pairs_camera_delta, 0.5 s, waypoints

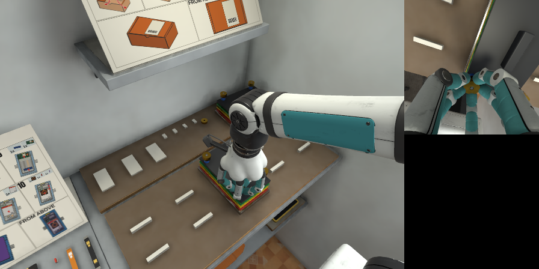R 97 136 624, 1 71 71, 100 -4 2, 19, tips 0 -17 147, 16 -5 146, 11 15 147, -10 14 146, -16 -5 146. Base. Camera 648, -1 -71 -70

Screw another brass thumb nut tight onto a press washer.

position x=+0 y=+1 z=+2 rotation rx=+0.4 ry=+24.7 rz=+24.4 grip=+3 thumb thumb_x=+0 thumb_y=-2 thumb_z=+0 index index_x=+2 index_y=+0 index_z=+0 middle middle_x=+0 middle_y=+1 middle_z=+0 ring ring_x=-2 ring_y=+1 ring_z=+0 little little_x=-1 little_y=+0 little_z=+0 | base forward=+0 left=+0 turn_left=+0.0
